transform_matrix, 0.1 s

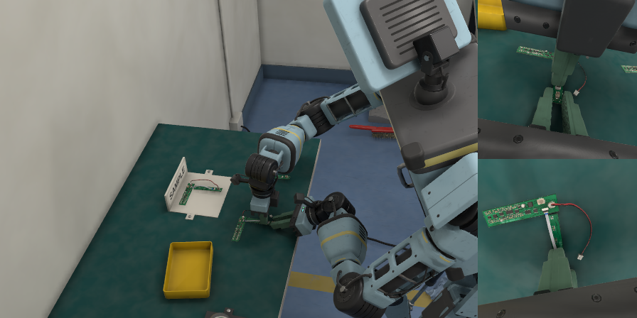R 470 -124 20, 2 -2 -100, -28 -96 1, 0. L 434 -114 15, 82 -29 -49, -34 -94 0, 15. Base. Camera 469 1048 1289, 4 -75 -66, -100 3 -8
right matrix: 0.961 -0.275 0.023 0.470 -0.275 -0.961 -0.022 -0.124 0.028 0.015 -0.999 0.020; gripper: 0.000
left matrix: 0.465 -0.339 0.818 0.434 -0.168 -0.941 -0.294 -0.114 0.869 -0.001 -0.494 0.015; gripper: 0.015
base: 0.000 0.000 0.000

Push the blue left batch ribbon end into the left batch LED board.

right gripper: 0.015
left matrix: 0.464 -0.339 0.818 0.434 -0.168 -0.941 -0.294 -0.114 0.870 -0.001 -0.494 0.015; gripper: 0.000
